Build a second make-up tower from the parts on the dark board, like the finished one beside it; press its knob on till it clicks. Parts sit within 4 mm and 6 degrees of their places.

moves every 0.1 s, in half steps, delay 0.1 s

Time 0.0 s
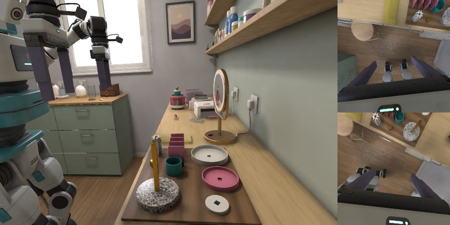C514 R426514367500600500517500401128e368441320 L428519451500600500517500401128e385442512

hold
B504500502
B514500506
B528500511
B541501516
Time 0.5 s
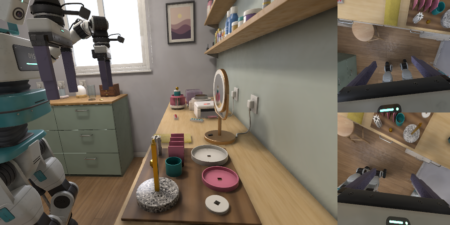C514 R433514370501600500519500402128e376441321 L433518454501600500519500402128e389442514

B550501521
B557501523
B560501524
R502500501 B559501524
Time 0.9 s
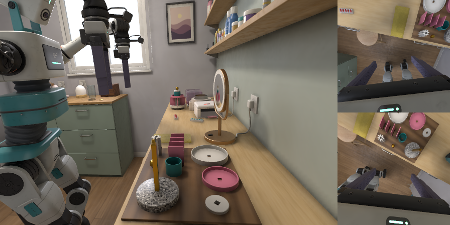C514 R461514383500600500525500403128e408441331 L456519467500600500526500403128e408442524

B554501523
B547501520
B537501515
B524501510
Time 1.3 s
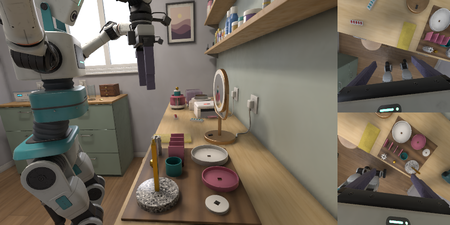C514 R486514397500600500531500405128e435441341 L475519480500600500531500405128e423442534

B511500505
R494498498
hold
hold
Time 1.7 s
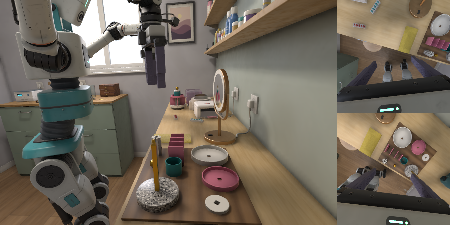C514 R488514398500600500532500405128e439441342 L477519481500600500532500405128e425442535

hold
hold
hold
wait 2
R501500496500502500500
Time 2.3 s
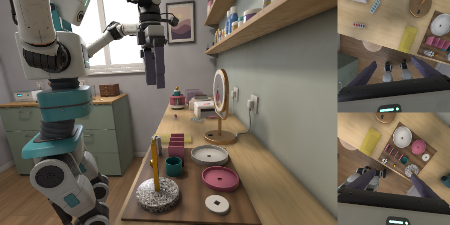C514 R488514398500600500532500405128e438441342 L477519481500600500532500405128e425442535

R502498490501504498500
R502496484501506498500
R502498479501508498500e485502490
R503498475503510499500e481502488
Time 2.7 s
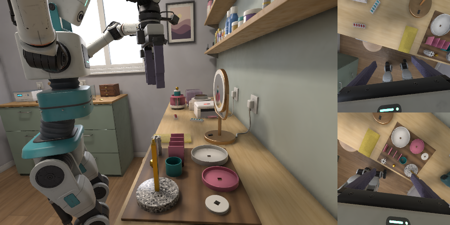C514 R489513395501600501528500404128e436442340 L477519481500600500532500405128e425442535

R502496473503512499500e481508484
R502496468503514497500e478512480
R499498465503516497500e475514477
R499500463503516499500e475516477
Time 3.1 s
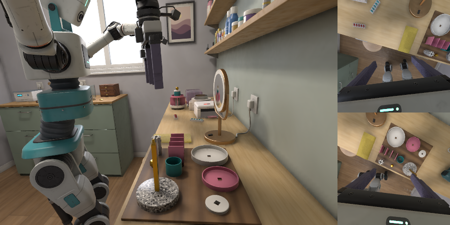C514 R489513388503600504518503402128e431444335 L477519481500600500532500405128e425442535

R499504463504516500500e475520477
R499506465507518498500e473526475
R496508466507518498500e474530473
R493510469506516500500e477532476
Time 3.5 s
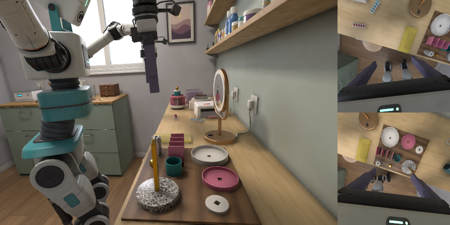C514 R489514380505600508504508400128e425450329 L477519481500600500532500405128e425442535

R493514474508516501500
R495518479510516502500
R495522485510514502500e486544480
R495524491509512504500e495552481
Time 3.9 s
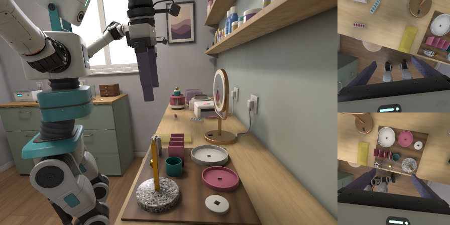C514 R487518376505599516493516402128e421459324 L477519481500600500532500405128e425442535

R496526499511510504500e500552485
R498526506511508504500e503548488
R499526514509506504500e510552491
R500526522507502503500e517548496
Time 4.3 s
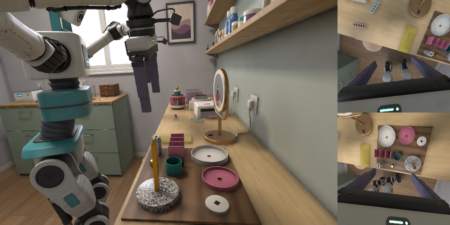C514 R487523376504597523486523404128e421468322 L477519481500600500532500405128e425442535

R502524529507500505500e522546498
R503520531507498505500e527542502
R506518535e531534504
R505514536501496503500e535528509
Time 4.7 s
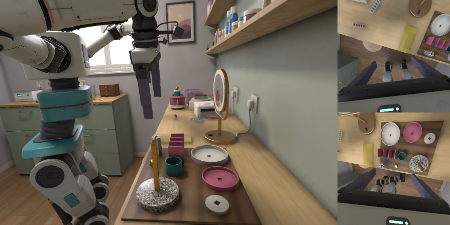C514 R488528384501596528486528405128e427480322 L477519481500600500532500405128e425442535

R506510539499494502500
R506508539497494501500
R509504538496492499500e537510516 Le501500498
R508500533494492498500e537500516
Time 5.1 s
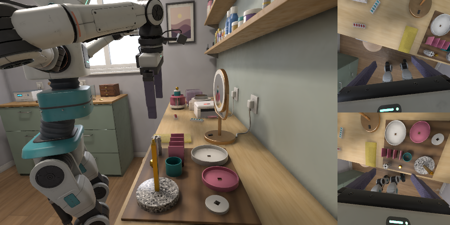C514 R489530392498596527490526404128e436484325 L477519481500600500532500405128e425442535

R511496532493492497500e538492519 Le500500500
R511496528491492496500e535490520
R513492522490494494500e531486519 Le501500498
R511492517489496496500e529482520
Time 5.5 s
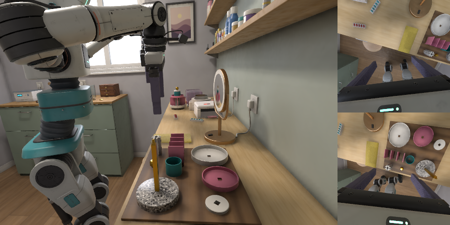C514 R491529398500598521496521402128e442483329 L477519481500600500532500405128e425442535

R510490513488496493500e525480518
R512488509488496493500e521476517
R510486506488496493500e519476516
R512486503488498493500e516474515
